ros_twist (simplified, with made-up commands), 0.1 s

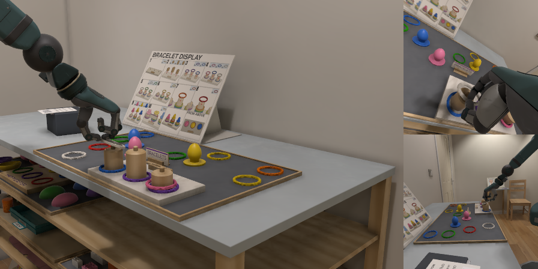R 394 199 890, -3 10 -99, 94 35 0, 0, tips 18 37 106, 19 54 108, 7 44 64. Base. Camera 551 -781 1135, 7 97 -23, 100 -7 0

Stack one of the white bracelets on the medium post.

twist: {linear: {x: -0.004, y: 0.002, z: -0.037}, angular: {x: 0.02, y: -0.05, z: -0.03}}
gripper: {position: 0.000}
thumb: {thumb_x: 0.000, thumb_y: 0.000, thumb_z: 0.000}
index: {index_x: 0.000, index_y: 0.000, index_z: 0.000}
middle: {middle_x: 0.000, middle_y: 0.000, middle_z: 0.000}
cmd_vel: {linear: {x: 0.000, y: 0.000}, angular: {z: 0.00}}
